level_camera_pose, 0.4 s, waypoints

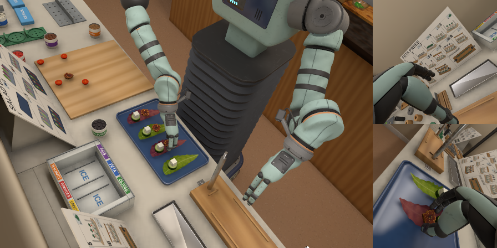R 97 879 649, 0 100 0, 22 0 -98, 32, tips 12 18 105, 18 61 106, 3 63 105. L 283 623 361, 0 100 0, 69 0 73, 81, tips 13 10 103, 18 -89 104, 3 -90 105. Base. Camera 908, 13 76 64, 98 -17 0
R524720412500600500522500402032t500500500i500500500m500500500 L571656340500600500569500573081t500500500i500500500m500500500 B500500500

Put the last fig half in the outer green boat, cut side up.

R517706417500600500509500400033t501499500i500502500
